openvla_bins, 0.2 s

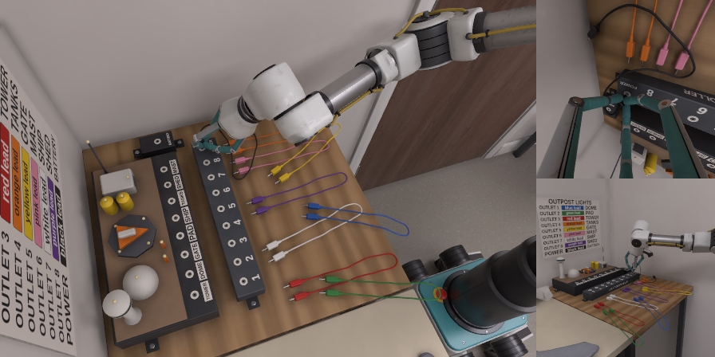R -147 -82 898, -55 25 80, -8 94 -34, 3, tips 0 -12 199, 1 1 198, -8 7 199. Base. Camera 802, 5 -51 -86

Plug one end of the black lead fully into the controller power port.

128 128 129 128 124 121 0 128 130 127 125 126 126 131 126 127 128 128 128
